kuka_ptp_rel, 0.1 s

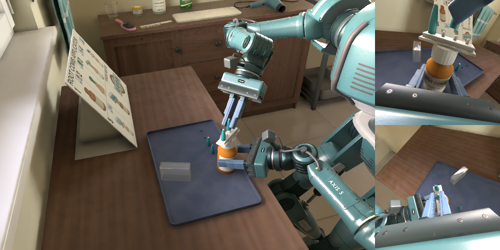R joints 73 33 -72 124 -124 72 42, 433 12 163, 45 50 -74, 74 -67 0, 11. L joints 31 38 -74 124 -28 -51 -108, 439 14 51, 84 -48 -24, -50 -87 0, 52. Torso joints 318. Base. Camera 608 638 637, -9 -80 -59, -99 14 -4

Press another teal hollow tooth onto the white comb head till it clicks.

R: GRIP(0.0)
L: GRIP(47.1)
